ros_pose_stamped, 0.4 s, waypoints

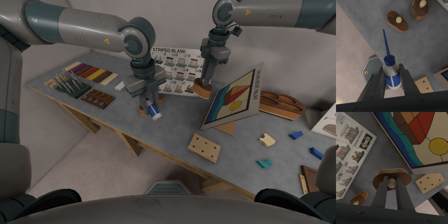R 581 -176 245, 0 0 -100, -96 -27 0, 20. L 432 70 218, 0 0 -100, 62 -79 0, 37. Base. Head 0 52. Camera 132 0 579, 62 0 -79, 0 -100 0
right_pose: {position: {x: 0.5807, y: -0.1759, z: 0.2445}, orientation: {x: 0.798, y: -0.603, z: -0.002, w: 0.001}}
right_gripper: {position: 0.0200}
left_pose: {position: {x: 0.4317, y: 0.0698, z: 0.2183}, orientation: {x: -0.945, y: -0.327, z: 0.000, w: 0.000}}
left_gripper: {position: 0.0367}
base: {forward: 0.0000, left: 0.0000, turn_left: 0.000}
head: {pan: 0.000, tilt: 0.902}

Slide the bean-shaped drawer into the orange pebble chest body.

right_pose: {position: {x: 0.5795, y: -0.2589, z: 0.3502}, orientation: {x: 0.817, y: -0.576, z: -0.002, w: 0.000}}
right_gripper: {position: 0.0000}
left_pose: {position: {x: 0.4310, y: 0.0691, z: 0.2190}, orientation: {x: -0.945, y: -0.327, z: -0.001, w: 0.000}}
left_gripper: {position: 0.0267}
